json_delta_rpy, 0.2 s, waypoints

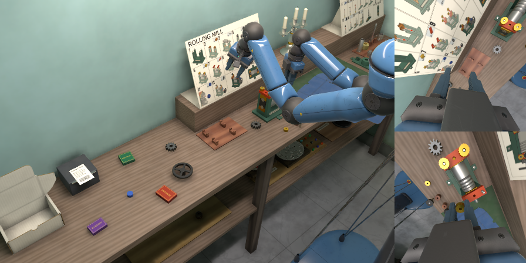R 621 -108 183, 8 3 -100, 94 -34 6, 21. L 696 173 317, 38 -3 -92, -88 -30 -36, 44. Base. Camera -271 1177 1224, 57 -48 -67, -64 -77 1

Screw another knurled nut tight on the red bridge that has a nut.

{"right": {"position": {"x": 12.2, "y": -5.1, "z": -6.4}, "rotation": {"roll": -1.2, "pitch": 3.2, "yaw": 6.5}, "grip": 0.00}, "left": {"position": {"x": -0.1, "y": 4.2, "z": -0.5}, "rotation": {"roll": 0.1, "pitch": -0.1, "yaw": 0.1}}, "base": {"forward": -0.2, "left": -0.4, "turn_left": 0.0}}
